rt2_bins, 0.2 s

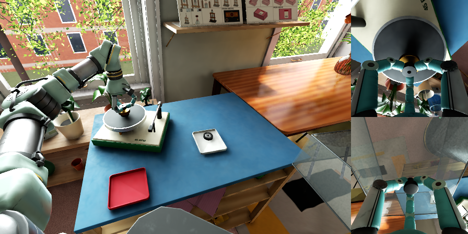R 398 -333 302, 0 0 -100, 0 100 0, 15, tips 0 -13 144, 14 10 144, -13 10 145. L 530 482 133, 0 0 -100, -97 -23 0, 24, tips 0 20 132, 18 -10 132, -18 -9 133. Base. Head 24 38. Camera 105 35 533, 72 32 -62, 41 -91 0

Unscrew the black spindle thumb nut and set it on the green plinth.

0 128 128 128 128 128 128 181 128 128 128 128 128 128 128 129 129 128 128 128 128 128 128 239 128 128 128 128 128 128 128 128 128 128 128 128 128 128
